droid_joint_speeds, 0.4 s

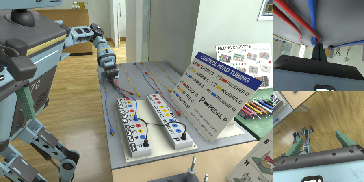R joints 160 85 -95 130 -61 115 -128, 299 -382 311, 0 0 -100, 0 -100 0, 110. L joints 119 74 -136 126 53 -110 -8, 260 527 15, -29 77 -57, -94 -35 0, 1. Torso joints 405. Base. Camera 545 -604 525, -7 88 -47, 100 8 1

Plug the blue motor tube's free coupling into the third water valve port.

[0.00, 0.00, 0.00, 0.00, -0.01, 0.00, 0.00, 0.00, 0.07, 0.16, 0.30, -0.03, -0.01, -0.19, -0.37, 1.00, 0.001, 0.000, 0.000, 0.000]
